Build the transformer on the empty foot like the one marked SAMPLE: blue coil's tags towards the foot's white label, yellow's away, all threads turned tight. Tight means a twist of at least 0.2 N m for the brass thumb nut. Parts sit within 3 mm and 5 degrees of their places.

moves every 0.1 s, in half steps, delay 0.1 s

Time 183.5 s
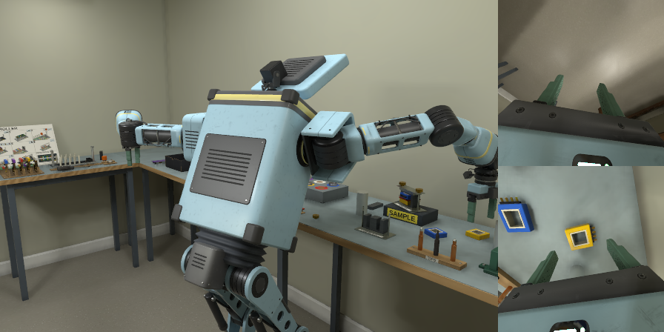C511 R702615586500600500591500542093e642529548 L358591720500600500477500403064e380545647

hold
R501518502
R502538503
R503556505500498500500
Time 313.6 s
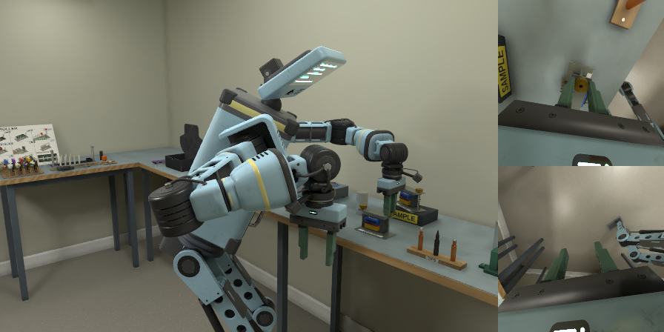C511 R537592452500600500416500555050e463559445 L622611586500600500420500440024e592546657

hold
hold
L500500500500482500510
L500500500500458500509
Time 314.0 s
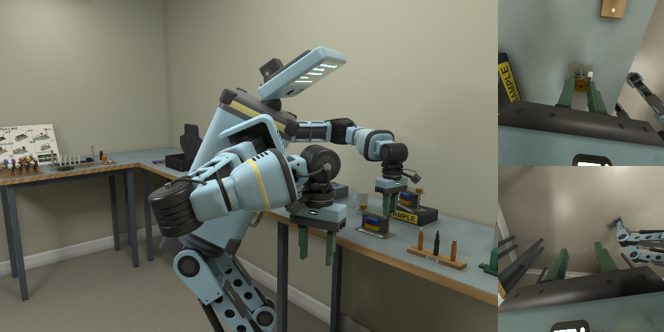C511 R537592452500600500416500555050e463559445 L622611586500600500415500448025e593546657

L500500500500426500500
L500500500500398500500e500496500
L500500500500386500500
L500500500500384500500
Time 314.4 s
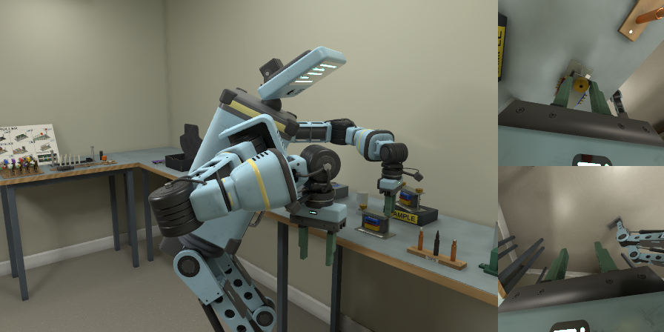C511 R537592452500600500416500555050e463559445 L622611586500600500451500413033e592546657

L500502500500384500500e500498500
L500500500500386500500
L500498500500386500500
L500500500500384500500e500496500
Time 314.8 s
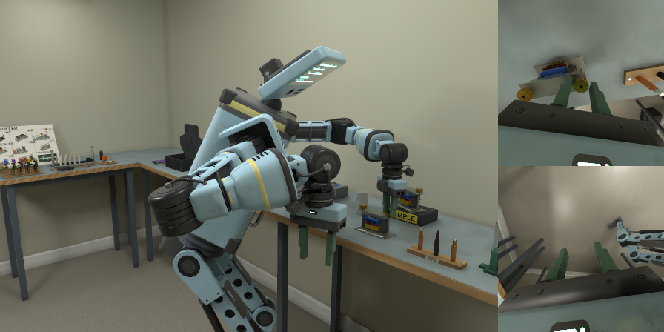C511 R537592452500600500416500555050e463559445 L622610586500600499544499410033e592546657

L500502500501384502500
L500500500501384502500
L500500500500384500500e500496500
L500500500502384499500
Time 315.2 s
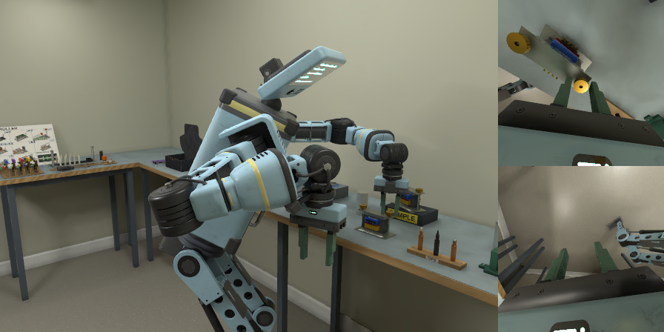C511 R537592452500600500416500555050e463559445 L622611586500600500594500465033e592546657

L500500500502386499500
L500500500500384500500e500498500
L500498500500384500500
L500498500500384500500e500494500
